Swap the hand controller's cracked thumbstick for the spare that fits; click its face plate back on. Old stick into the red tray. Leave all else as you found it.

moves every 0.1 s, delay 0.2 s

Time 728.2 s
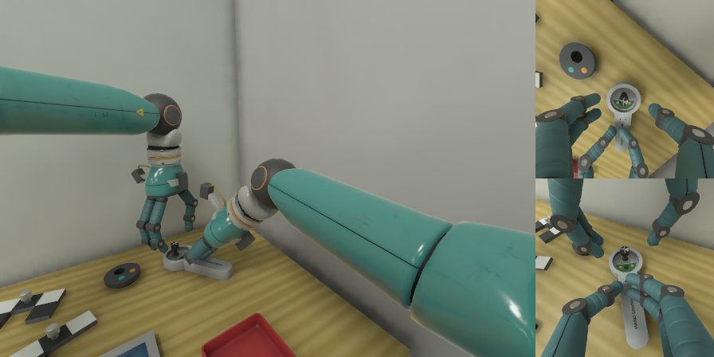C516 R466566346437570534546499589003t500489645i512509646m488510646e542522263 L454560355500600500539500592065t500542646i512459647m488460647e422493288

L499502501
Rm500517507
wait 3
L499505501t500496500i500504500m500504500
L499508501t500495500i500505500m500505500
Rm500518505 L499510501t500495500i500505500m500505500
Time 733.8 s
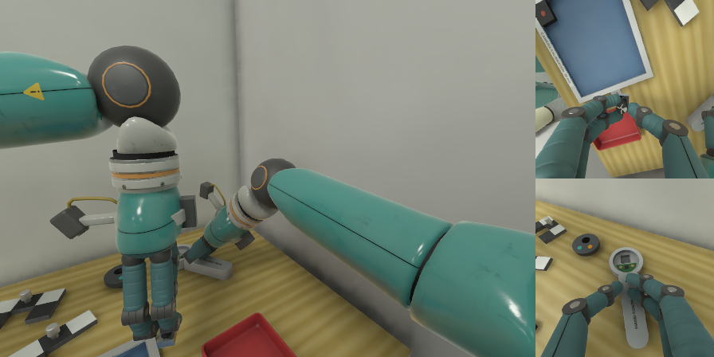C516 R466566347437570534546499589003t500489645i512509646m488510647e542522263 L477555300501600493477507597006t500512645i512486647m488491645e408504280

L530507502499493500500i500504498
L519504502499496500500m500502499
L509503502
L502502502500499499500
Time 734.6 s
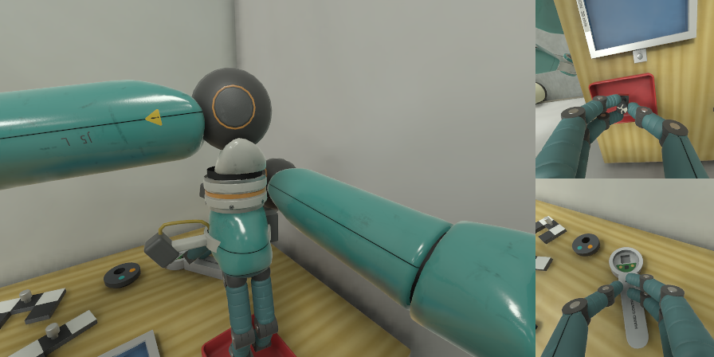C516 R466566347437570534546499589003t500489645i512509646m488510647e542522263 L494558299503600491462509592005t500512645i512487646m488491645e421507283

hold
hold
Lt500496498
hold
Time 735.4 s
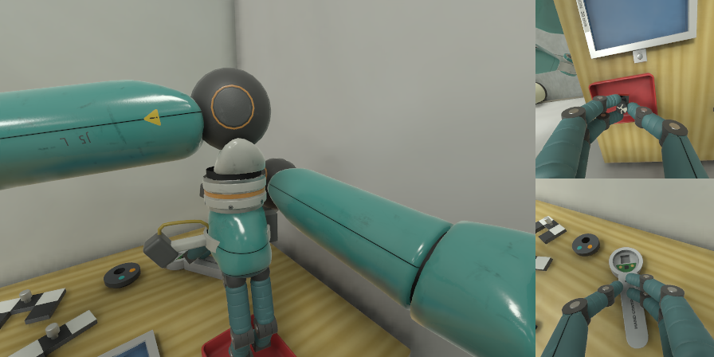C516 R466566347437570534546499589003t500489645i512509646m488510647e542522263 L494558299503600491462509592005t500511645i512487647m488491645e421507283

L501506500501501501500
L501511500502501503500
L502515500502501503500
L502516500502502503500
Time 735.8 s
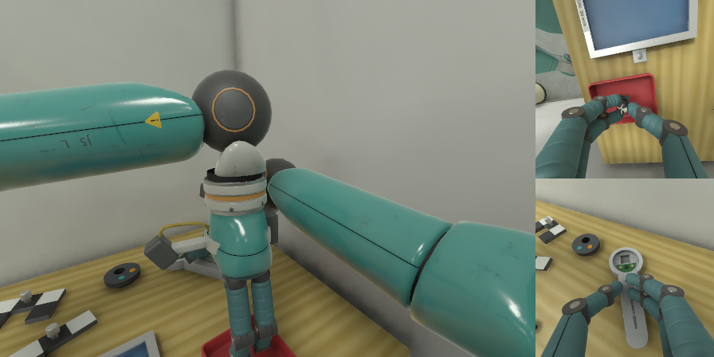C516 R466566347437570534546499589003t500489645i512509646m488510647e542522263 L494560299501600492463508593005t500511645i512487646m488491645e422508283

Rm500512505 L501513500i500505498
L501509501t500495498
L500507501501500500500
L500506501m500501499
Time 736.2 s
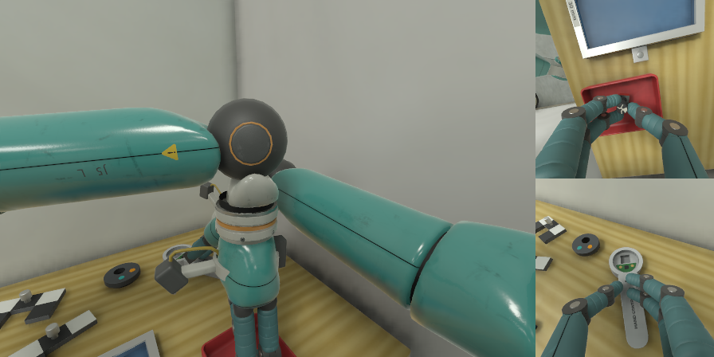C516 R466565347437570534546499589003t500489645i512509646m488510647e542522263 L495565299498600494464504593005t500511645i512487646m488491645e424510283

hold
Li500505499
hold
hold
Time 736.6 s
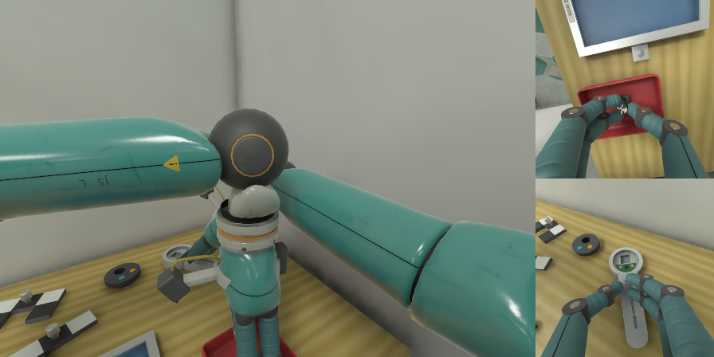C516 R466566347437570534546499589003t500489645i512509646m488510647e542522263 L495567299498600496464503593004t500511645i512487646m488491645e424510282

L499504501t500503499i500499499m500494500
L499505501t500515499i500488499m500482501
L499506501t500520499i500483499m500476501
L500503501t500516500i500485500m500483501
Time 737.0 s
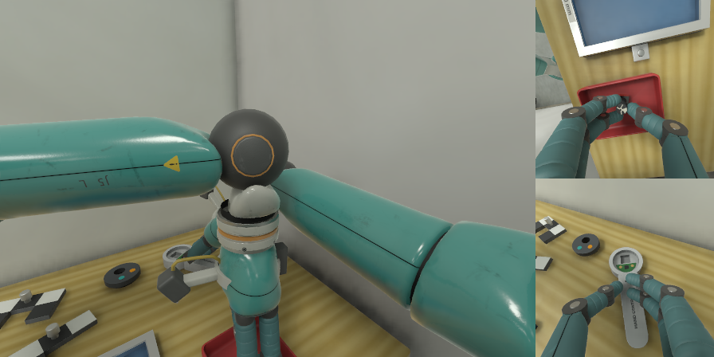C516 R466566347437570534546499589003t500489645i512509646m488510647e542523263 L495567299498600495464503593008t500513644i512486646m488489645e424510282

Lt500507501i500493501m500494501
L500498501
Rm500512504 L500492501m500502501
L499486502
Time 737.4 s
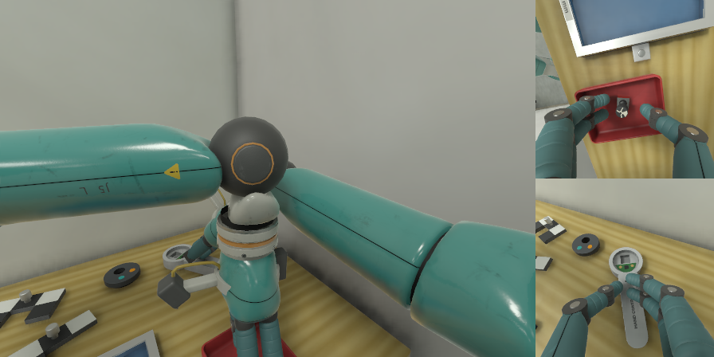C516 R466565347437570534546499589003t500489645i512509646m488510647e542522263 L495568298498600495464503593043t500530645i512471646m488470646e424511282

L498479501m500501500
L497476500499501500500
L494480498499502500500
L489488496500503500500
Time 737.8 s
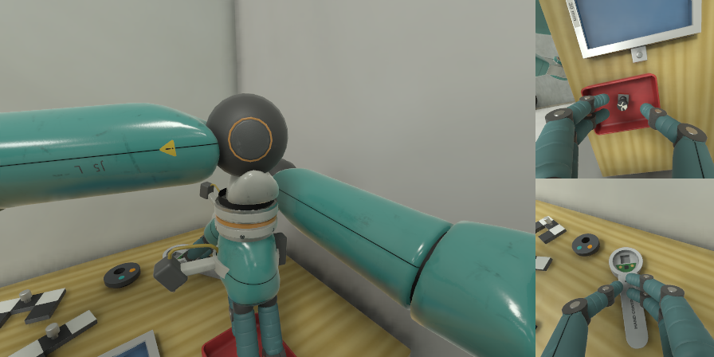C516 R466566347437570534546499589003t500489645i512509646m488510647e542522263 L494560298498600495465503593042t500530645i512471646m488471647e423507284

L479494491500505500500
L467498487500507499500
L455500482500510499500
L446501477499512499500
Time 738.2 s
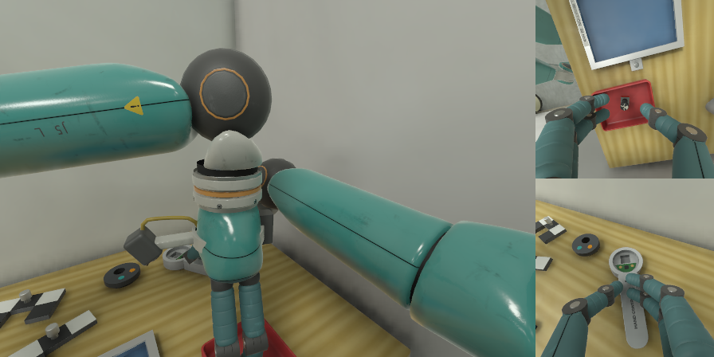C516 R466566347437570534546499589003t500489645i512509646m488510647e541522263 L487555295498600496470503595041t500530645i512471646m488472647e413505282

L442501475499512499500
L443500475500512499500
L442500475500513500500
L441501475500513500500
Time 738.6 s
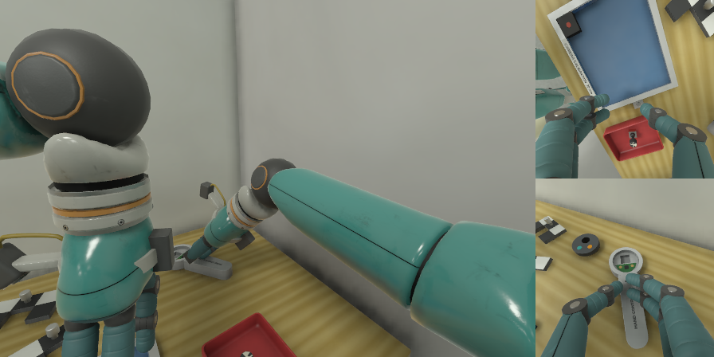C516 R466566347437570534546499589003t500489645i512510646m488510646e542522263 L464555285499600497487503599041t500530645i512471646m488472647e388500270

L442501475499512499500
L442500475499512499500
L441500475500512500500
L442501475500512500500
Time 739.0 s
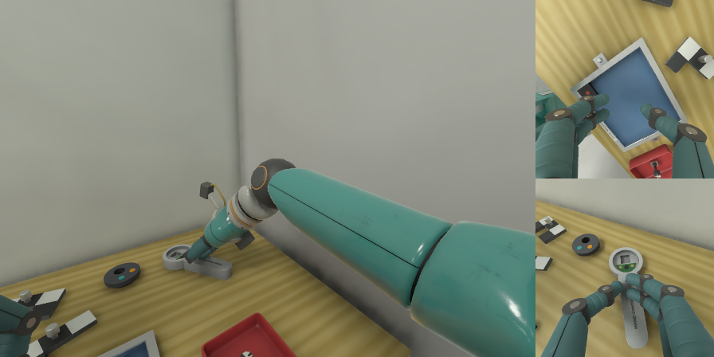C516 R466566347437570534546499589003t500489645i512509646m488510646e542522263 L438555274499600497507503600041t500530645i512471646m488472647e366485248

L442501475500513500500
L441500476500513499500
Rm500511505 L441499476500513499500
L441499476501512500500
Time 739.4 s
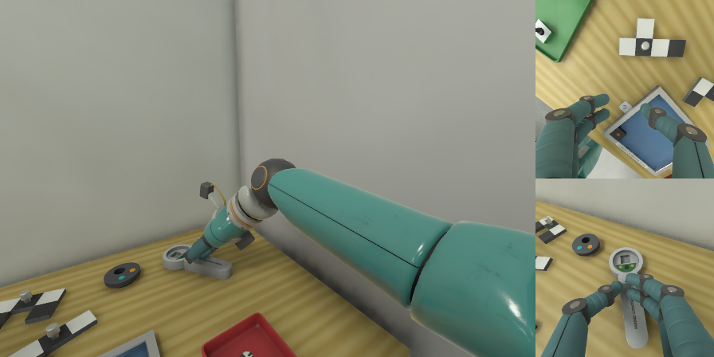C516 R466566347437570534546499589003t500489645i512509646m488510646e542522263 L413556263499600498526502597041t500530645i512471646m488472647e360456225

L441500476501512500500e521451479
L443500477501513499500e518466484
L447500479501512499500
L457500483500510500500
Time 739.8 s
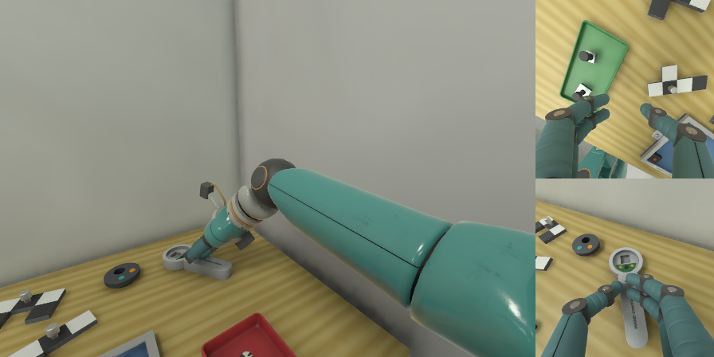C516 R466566347437570534546499589003t500489645i512509646m488510647e542522263 L387555252500600499543501590041t500530645i512471646m488472647e369433215

L470502489500507501500
L482504494500505500500
L492503497
hold
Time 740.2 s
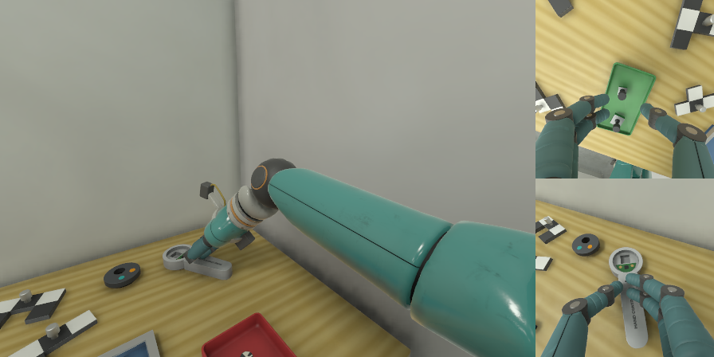C516 R466565347437570534546499589003t500489645i512509646m488510647e542522263 L371556245500600500554500584041t500530645i512471646m488472647e371430213

hold
Rm500512504
hold
hold
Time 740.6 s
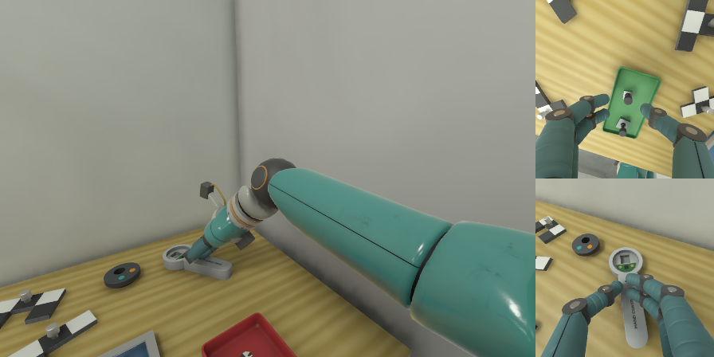C516 R466565347437570534546499589003t500489645i512509646m488509647e542522263 L369556244500600500556500583041t500530645i512471646m488472647e371430213

hold
hold
L500500501
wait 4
Rm500511504
hold
hold
L502504502500499500500t500496500i500505500m500505500
L505509503500497500500
L506516503500497500500t500496500m500505500
